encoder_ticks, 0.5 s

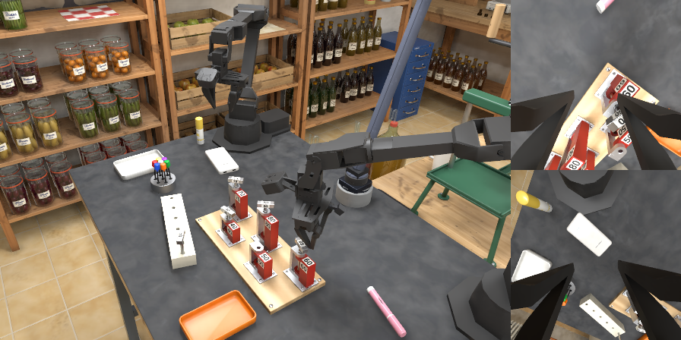R joints 38 -32 122 -1 90 5, 212 -353 209, 1 -1 -100, -55 83 -1, 52. L joints 54 14 94 0 76 -7, 296 141 111, -4 5 -100, 88 48 -1, 52. Camera 807 614 733, -50 -67 -55, -81 59 1
2485,1682,3441,2040,3067,2101,52,2665,2208,3112,2049,2910,1965,52

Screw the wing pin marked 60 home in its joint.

2485,1682,3441,2040,3067,2101,52,2636,2208,3115,2051,2908,2108,52
